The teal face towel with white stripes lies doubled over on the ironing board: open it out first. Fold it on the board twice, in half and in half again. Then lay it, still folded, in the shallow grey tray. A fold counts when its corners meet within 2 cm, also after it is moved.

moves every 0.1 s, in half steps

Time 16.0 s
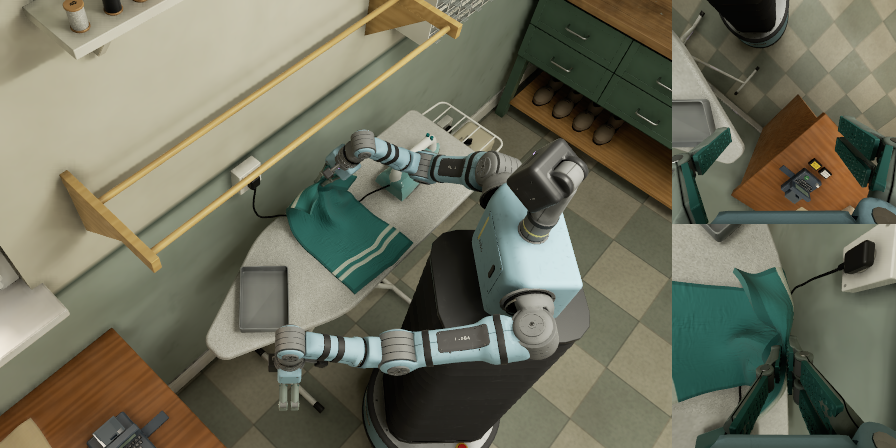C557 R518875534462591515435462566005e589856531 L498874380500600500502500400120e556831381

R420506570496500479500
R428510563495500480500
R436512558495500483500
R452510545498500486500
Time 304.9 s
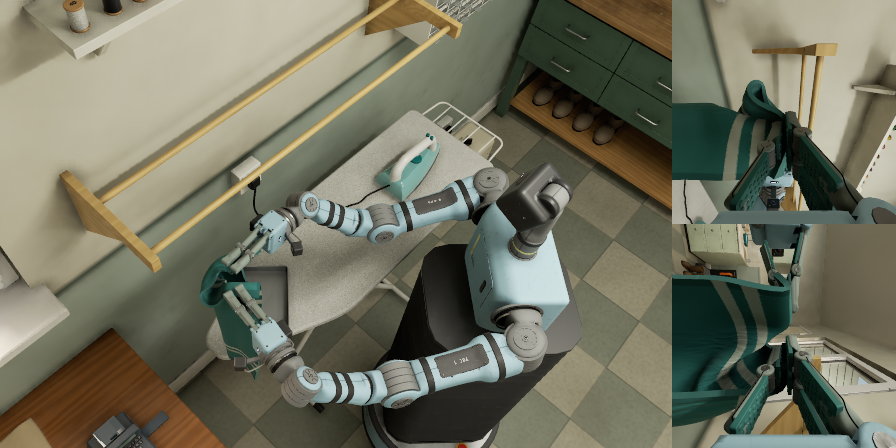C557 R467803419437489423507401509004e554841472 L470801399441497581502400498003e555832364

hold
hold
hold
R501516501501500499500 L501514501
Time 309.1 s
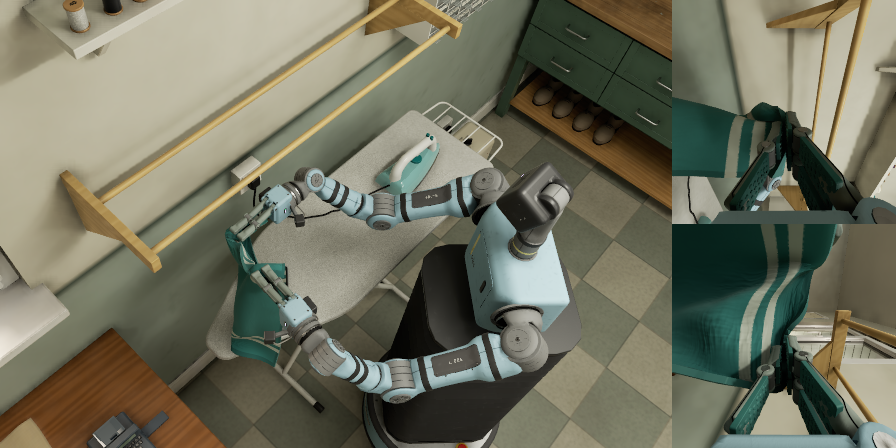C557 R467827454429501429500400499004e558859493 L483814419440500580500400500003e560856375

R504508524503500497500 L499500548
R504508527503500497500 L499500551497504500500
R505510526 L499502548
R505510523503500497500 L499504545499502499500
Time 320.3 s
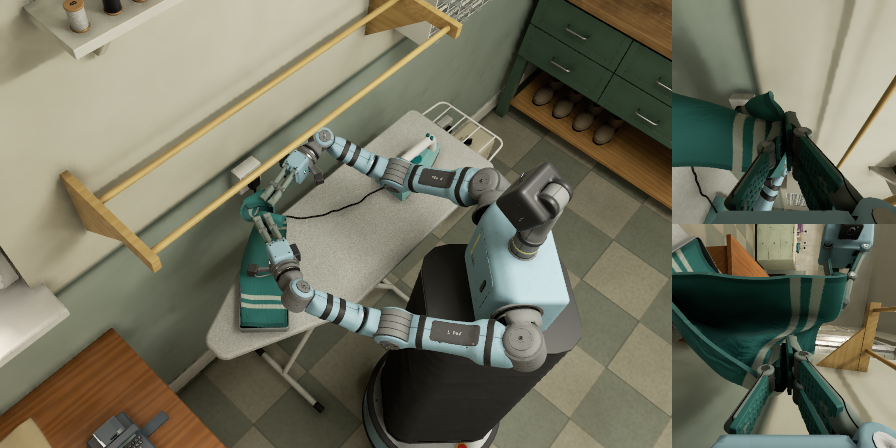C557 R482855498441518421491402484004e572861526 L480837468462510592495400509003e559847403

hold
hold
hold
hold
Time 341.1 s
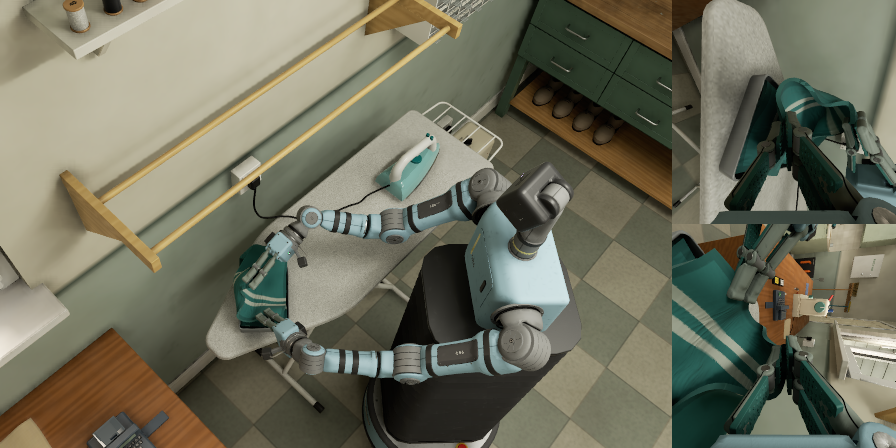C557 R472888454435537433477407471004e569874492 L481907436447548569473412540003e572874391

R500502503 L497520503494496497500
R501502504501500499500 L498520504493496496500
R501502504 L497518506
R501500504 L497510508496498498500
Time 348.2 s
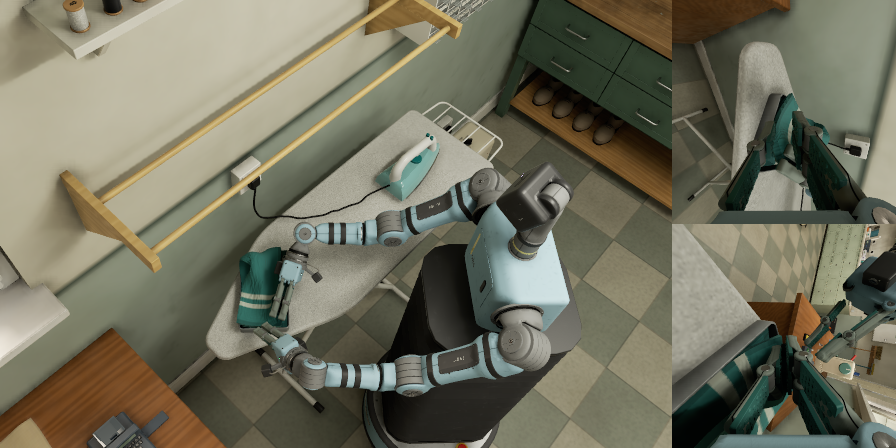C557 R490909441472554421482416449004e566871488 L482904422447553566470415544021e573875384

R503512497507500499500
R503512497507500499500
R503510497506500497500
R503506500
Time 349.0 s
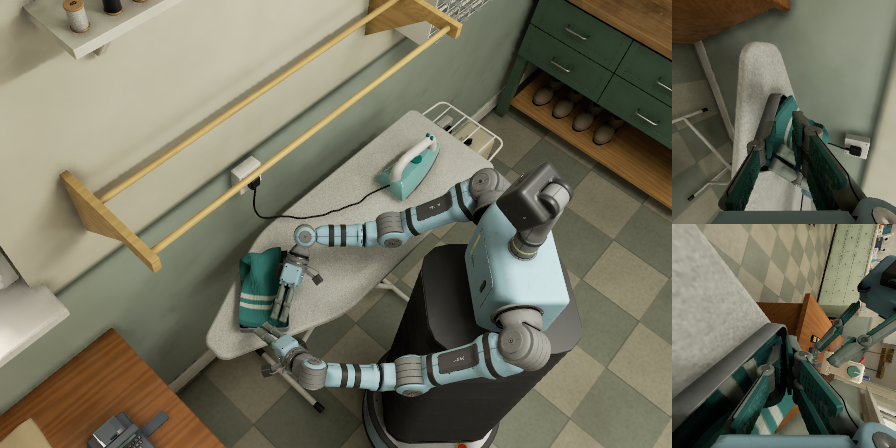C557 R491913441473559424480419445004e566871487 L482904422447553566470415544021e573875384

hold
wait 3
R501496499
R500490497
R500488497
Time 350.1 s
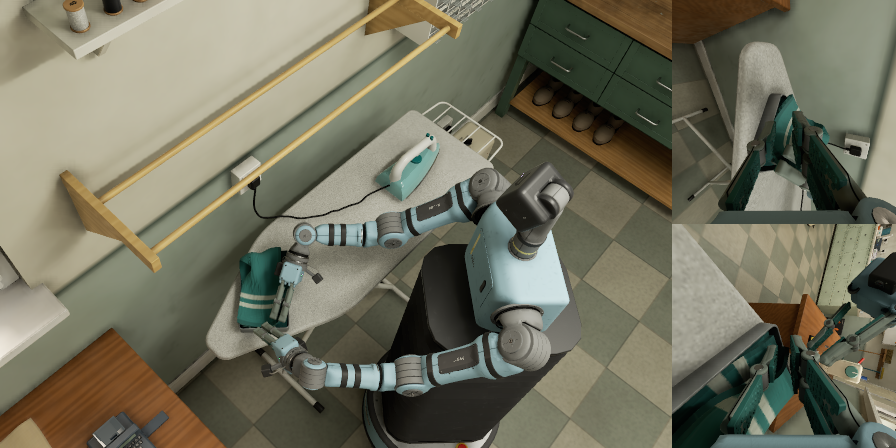C557 R491909440473559424480419444016e566871486 L482904422447553566470415544021e573875384

R499492496500500500503
R500494497
R504496499
R510496499
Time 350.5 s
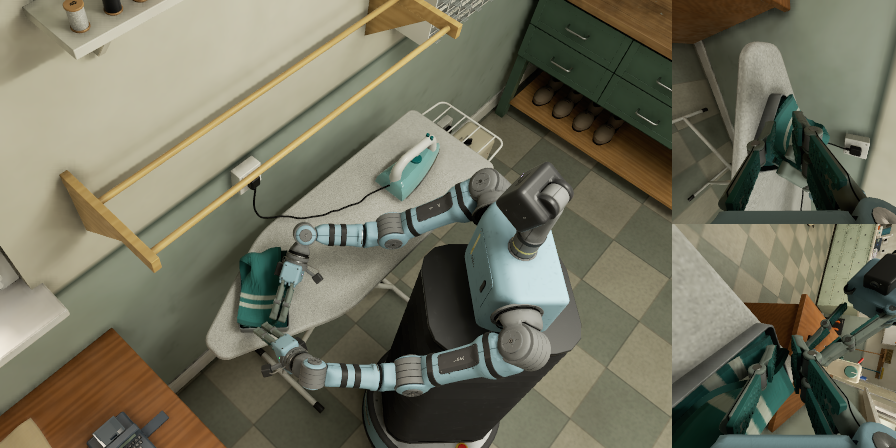C557 R491908440473559424480419444018e567871486 L482904422447553566470415544021e573875384

R514496498
R520496498
R524498499
R525498501
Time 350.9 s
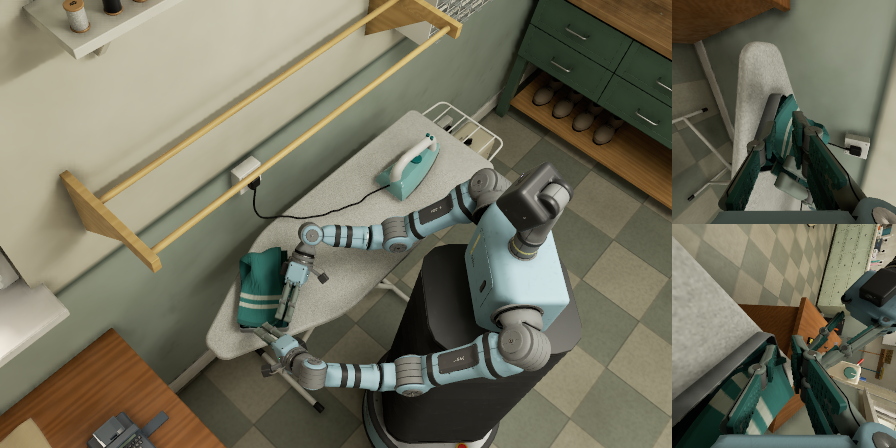C557 R495908440473559424480419444018e570875486 L482904422447553566470415544021e573875384

R527496502500500500500
R531494506500506500500
R532490514500512500500
R533484521500516500500
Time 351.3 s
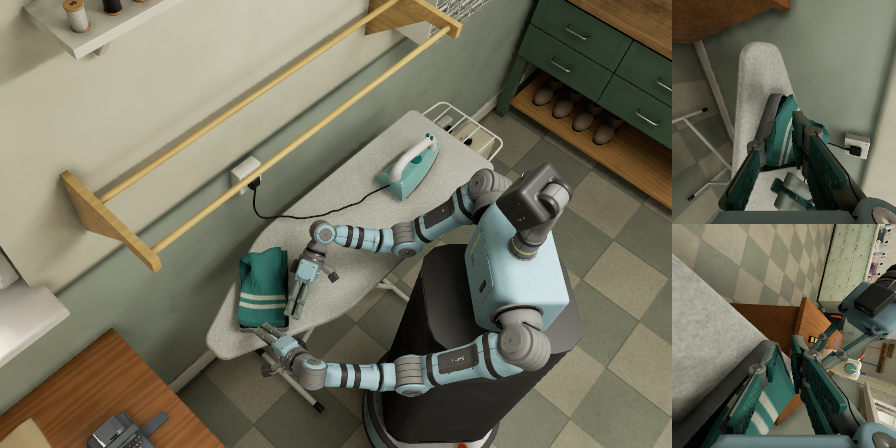C557 R502906442468559426477420445018e578882486 L482904422447553566470415544021e573875384

R532478528499520499500
R530474535499524499500
R525474535499526499500
R514482523499516501500
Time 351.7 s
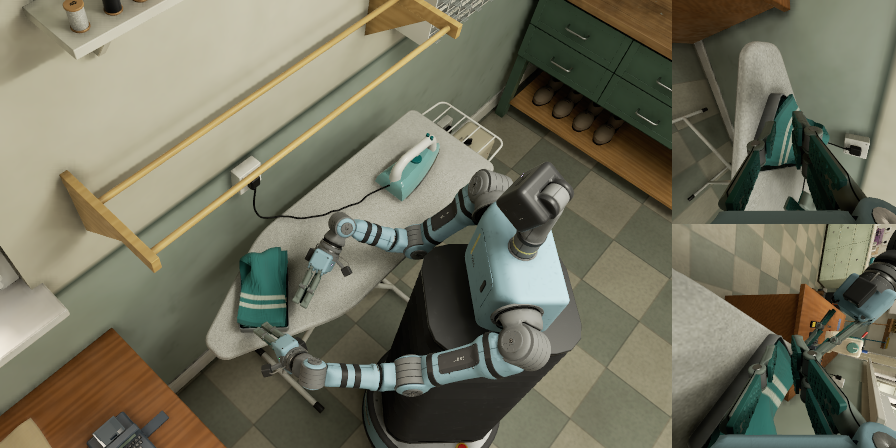C557 R507901448457559432469420449018e588889488 L482904422447553566470415544021e573875384

hold
R499500501500500500500
hold
hold
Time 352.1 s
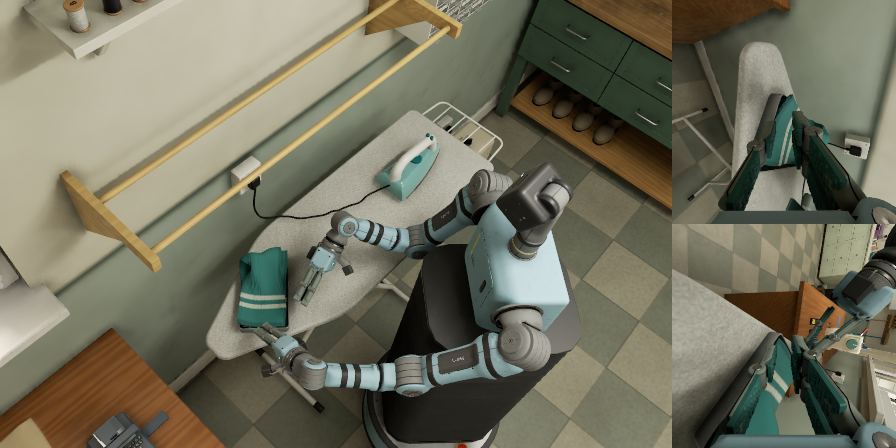C557 R507900449455559433468419450018e589889489 L482904422447553566470415544021e573875384

R509486527501504499511 L503488492500500500505
R516472554501508499521 L509476483499500499511
R520468567500510497500 L510472479
R521468571500512497519 L509470480499500499505
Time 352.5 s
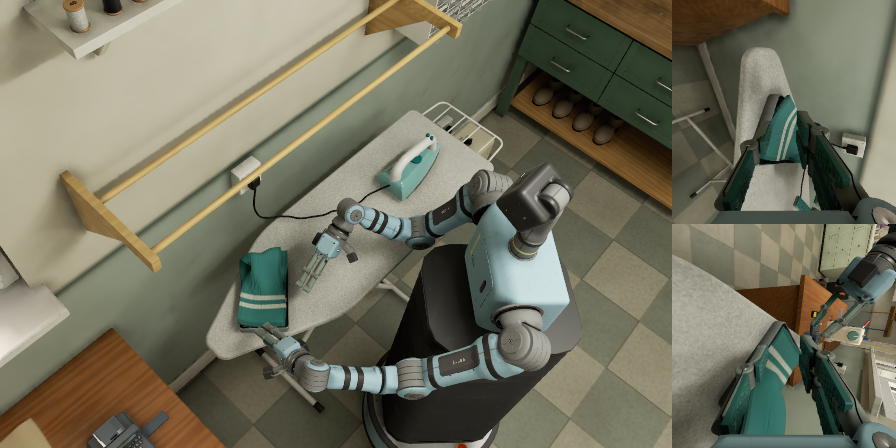C557 R510895460452560436464420452041e590890497 L483900419447554565469416545034e573876383

R518470571503512497500 L508472482499500499500
R515472571503510497512 L508472482500500497510
R511476572501508499500 L508472482499500496500
R511480572501508499512 L506470483497500497517
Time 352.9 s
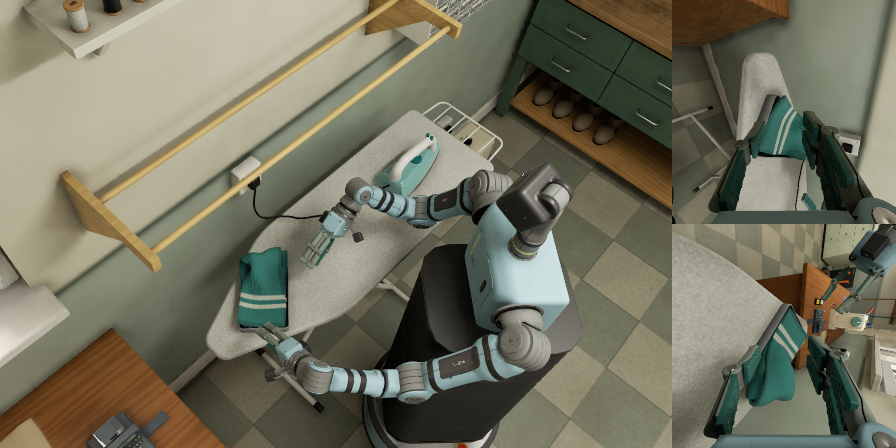C557 R513890474448562441460421453061e593887513 L485893415448556564468417546050e573876380

R509482574501508499500 L506470483497500497500
R508484578501508499513 L507468485496500496520
R507486579503508497500 L506468486496500496500
R505488578503508497513 L506468486496500496521
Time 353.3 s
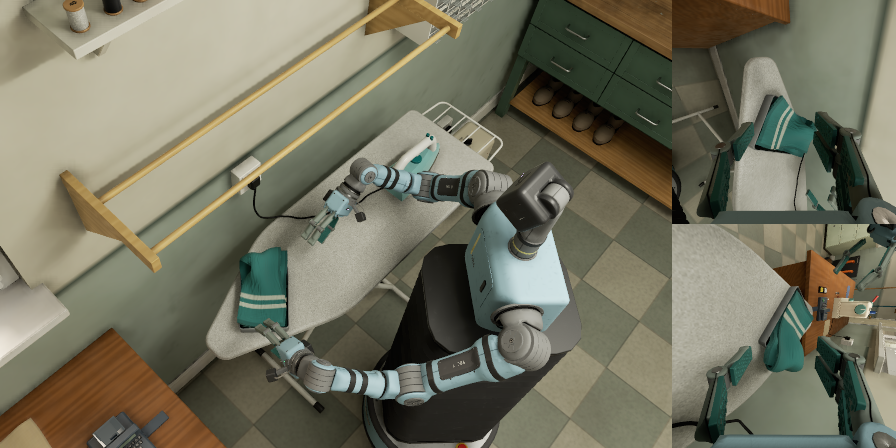C557 R515887489446563444456422455080e598879530 L486888412449559563466419547075e572874378

R505488575501508499500 L506468486497500497500
R505488572501506499500 L505470487497500497500
R505492545501504499500 L503480492
R501498516
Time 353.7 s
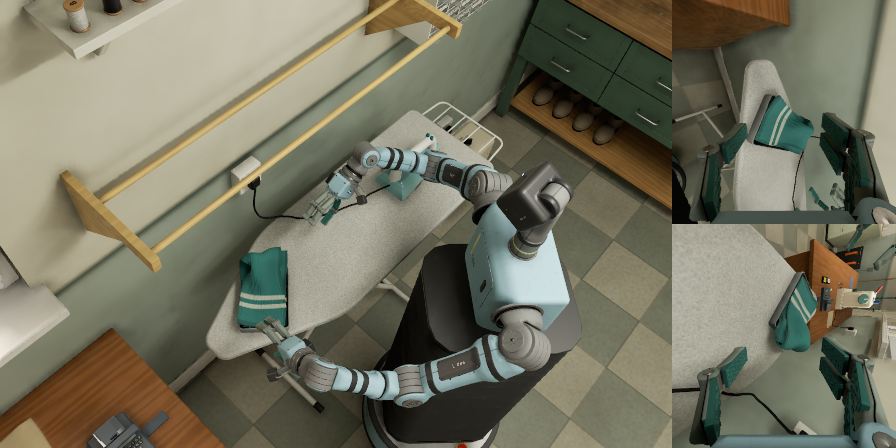C557 R516884502445564447453423456090e602870543 L487882410450561561464421549090e570872377

R500500500
L499500499
hold
hold
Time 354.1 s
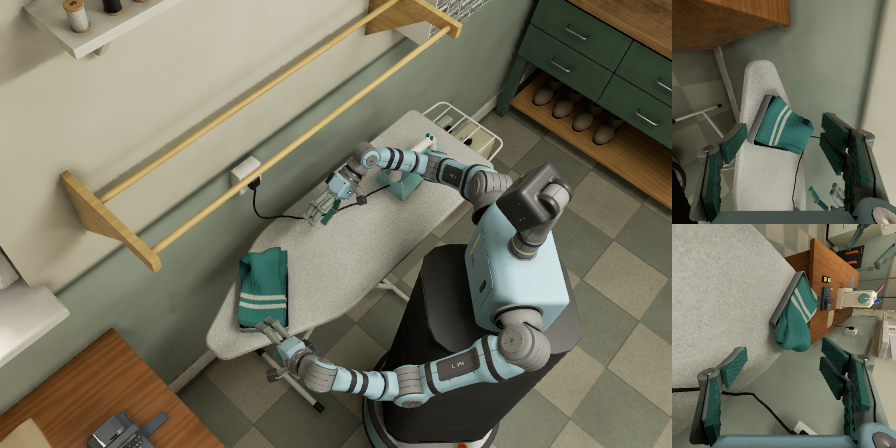C557 R516884502445564447453423456090e603870543 L487882409450561562464421549090e570872377

R472500491497506503481
R442500480496512507463
R426498471494514508500
R426498471494514508463
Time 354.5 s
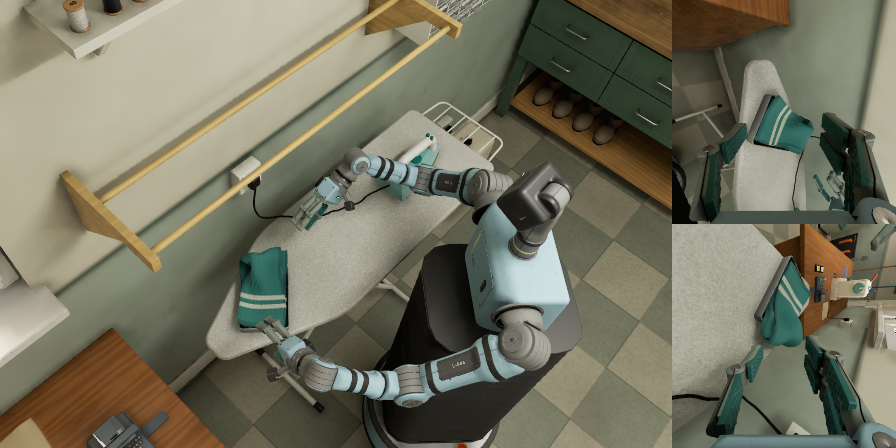C557 R505884498439560449453420462048e595875534 L487882409450561561464421549090e570872377

R427498473493514510500
R427498473494516511481
R430502473496516510500
R429504471496516510486
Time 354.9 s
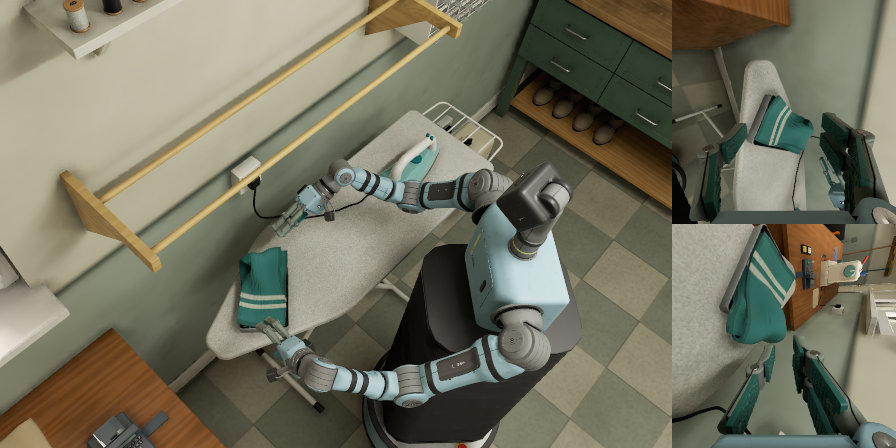C557 R490885493430554453455416470020e585879521 L487882409450561561464421549090e570872377

R430506470497514508500
R431508469497514508492
R433510467496514507500
R434514469497514508495
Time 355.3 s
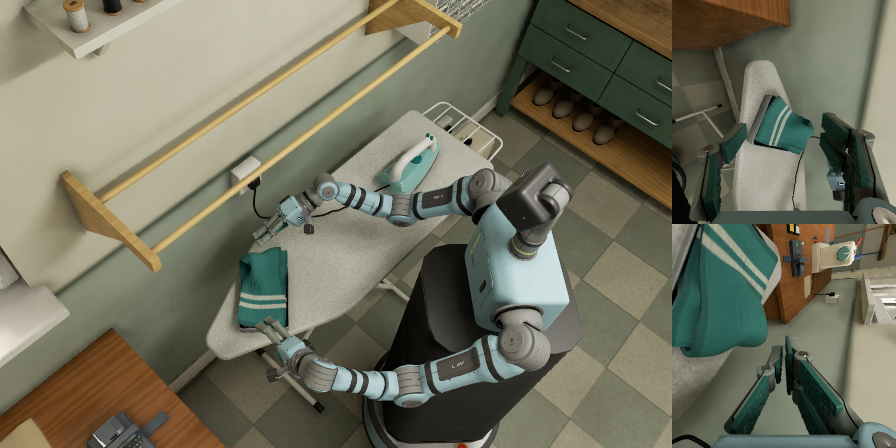C557 R475887486424549458457413477001e577878509 L487882409450561561464421549090e570872377

R448528475498512507500
R462542481
R479532490
hold
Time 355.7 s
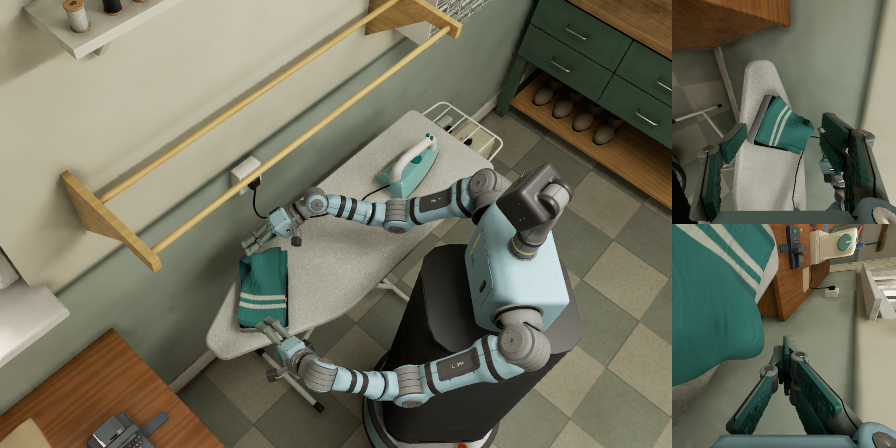C557 R468893483421547460458412479000e573876502 L487882409450561562464421549090e570872377

R500500500500502500500
hold
hold
R500502500
R500506500
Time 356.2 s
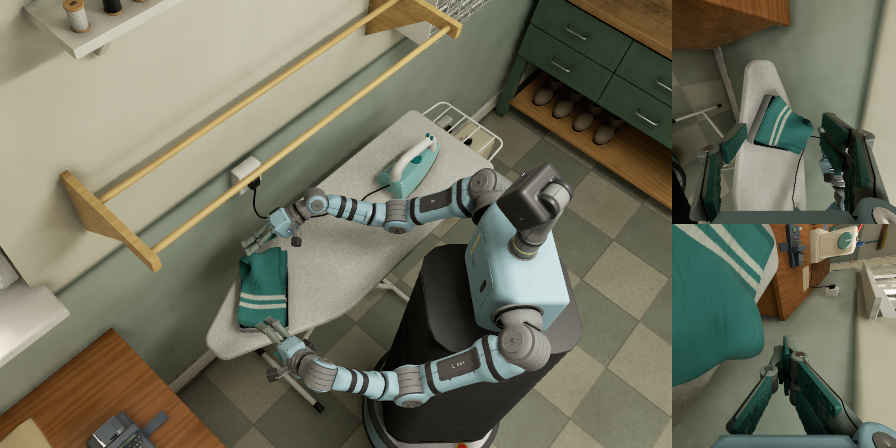C557 R468893483421547461458412479000e573876502 L487882409450561562464421549090e570872377

R500510500
R500510500
R500510500
R499512501
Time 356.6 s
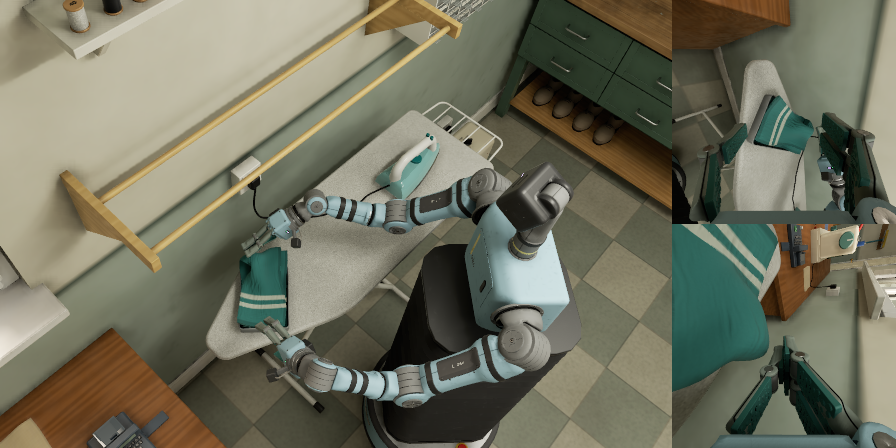C557 R468895483421547461458412479000e573877501 L487882409450561562464421549090e570872377

R499512501
R499510501
R500510500
R500512500
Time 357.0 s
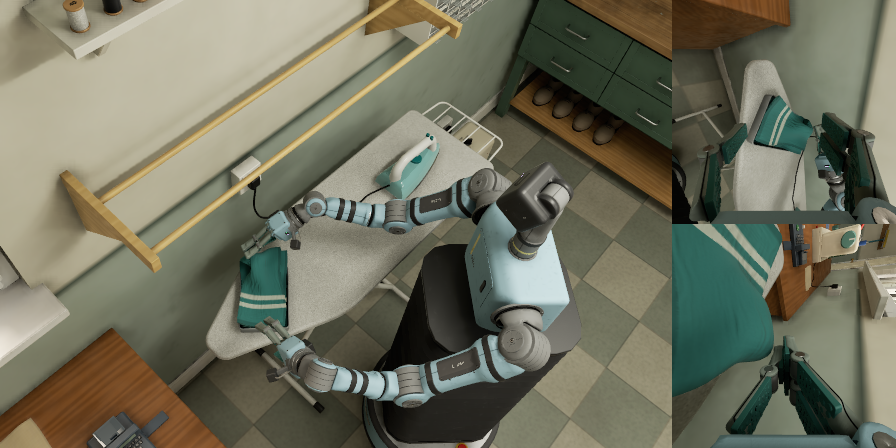C557 R468898483421547461458412479000e573876501 L487882409450561562464421549090e570872377

R500512500
R497512500
R499512501
R499510501
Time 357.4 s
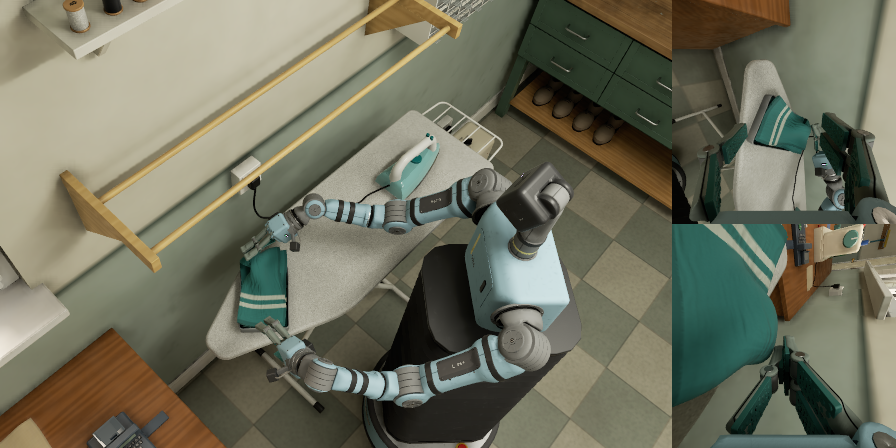C557 R467900483421547461458412479000e573876501 L487882409450561562464421549090e570872377

R500512500
R500512500
R499512501
R499512501
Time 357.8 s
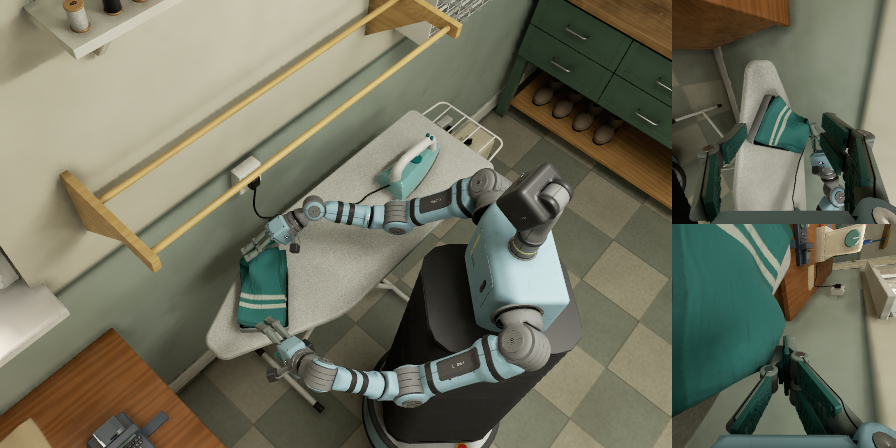C557 R467903484421547461458412479000e573876501 L487882409450561562464421549090e570872377

R499510501
R499510501
R499512501
R499512501
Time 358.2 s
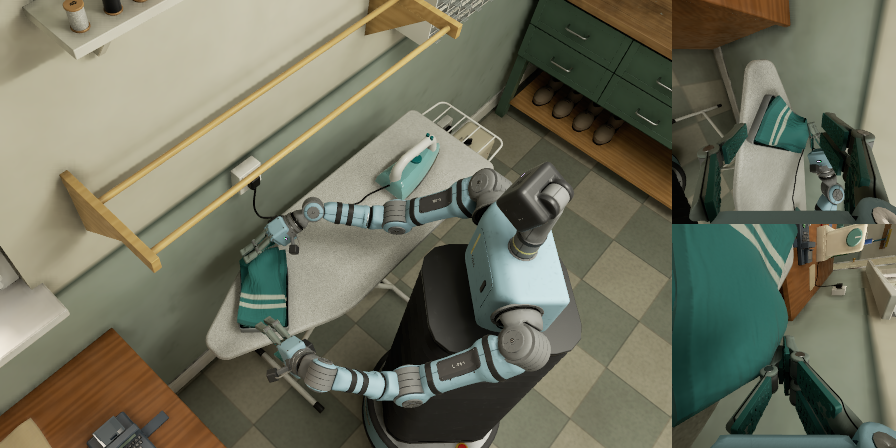C557 R467905484421547461458412479000e572876501 L487882409450561562464421549090e570872377

R500512500500502500500
R500508500
R500500500500500500500
hold
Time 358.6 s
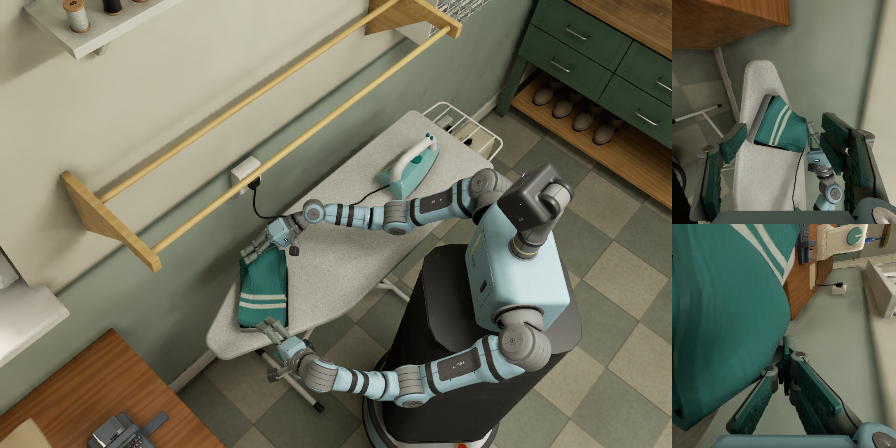C557 R467906484421547461458412480000e572876501 L487882409450561562464421549090e570872377

hold
hold
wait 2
R499500501
R500488503
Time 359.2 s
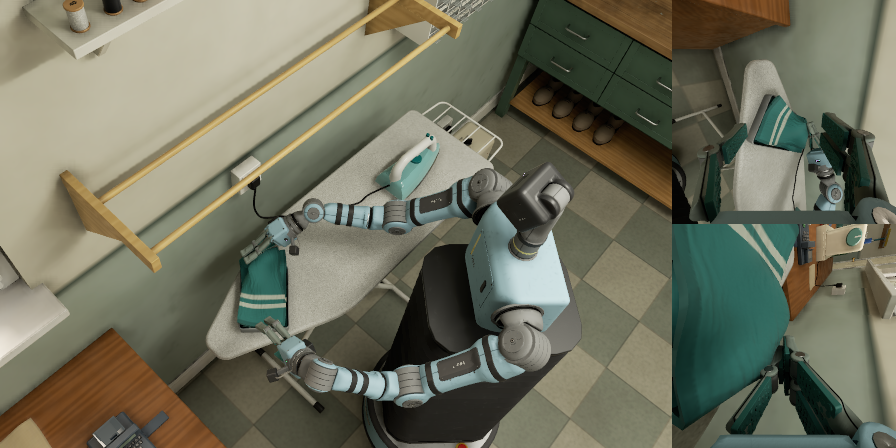C557 R467905484421547461458412480000e572876501 L487882409450561562464421549090e570872377

R503476503
R506466503
R508458506501500501510
R518444510501500501507
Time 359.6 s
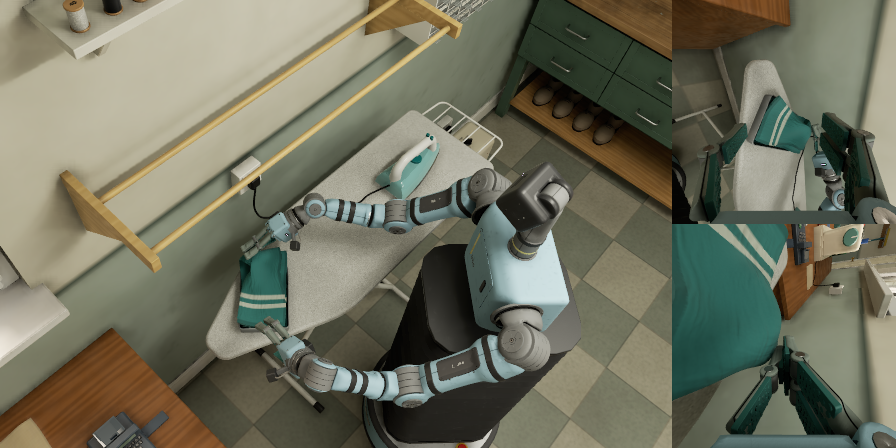C557 R468899485421547461458412479000e573877502 L487882409450561562464421549090e570872377

R528434515500498500515
R540434522500496497500
R556442527503492494530
R571456531504486493500
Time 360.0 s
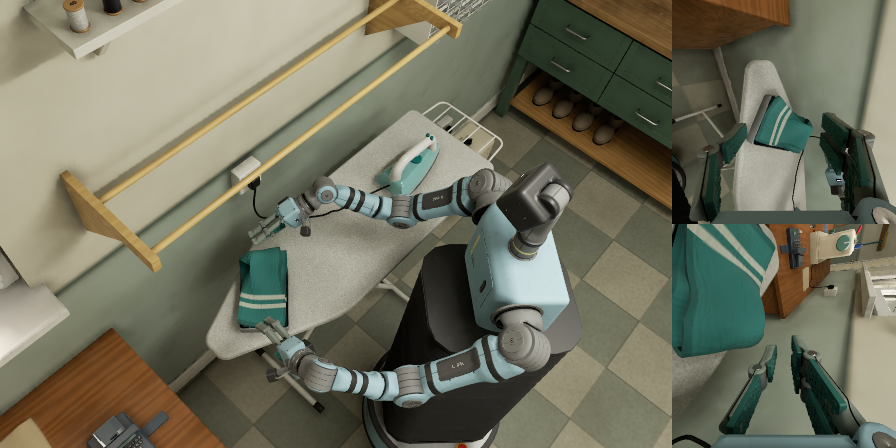C557 R476886489422549460457413477024e577878509 L487882409450561562464421549090e570872377

R581470533504482490530
R588478535506482489500
R593484533507480487529
R591494529506478489500
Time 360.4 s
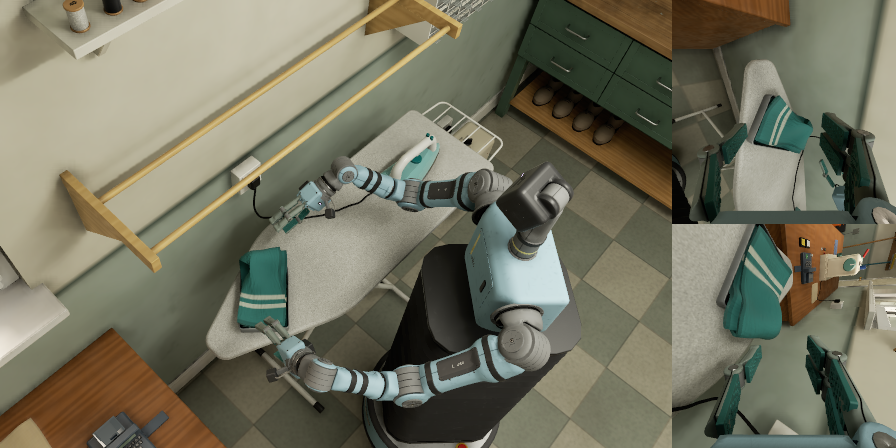C557 R494881496431556455454417468063e587878524 L487882409450561562464421549090e570872377

R593502528506478489528
R596508528507478487500
R590508525507480487500
R559506516503486492500
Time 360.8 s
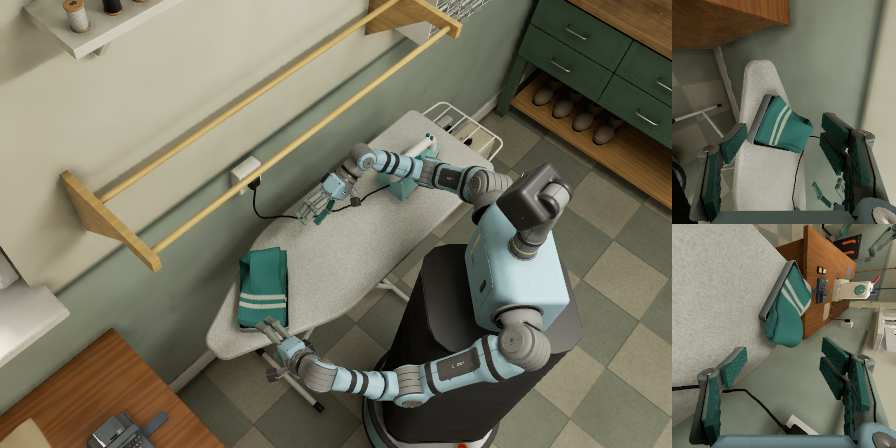C557 R511882501440562450453422459090e600871541 L487882409450561562464421549090e570872377

R524502505
R504500499500496497500
R499500499
hold
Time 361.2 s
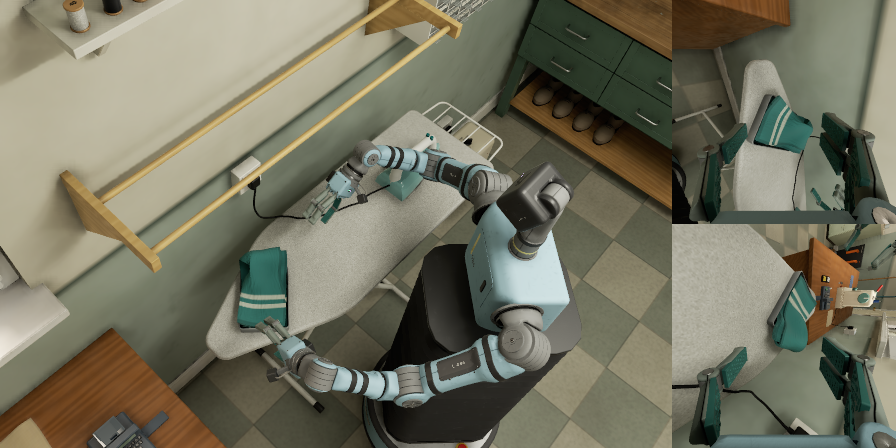C557 R516882502444565448453424455090e602869543 L487882409450561562464421549090e570872377

R497500494500500500485
R478504466
R458506432501502499471
R446506411
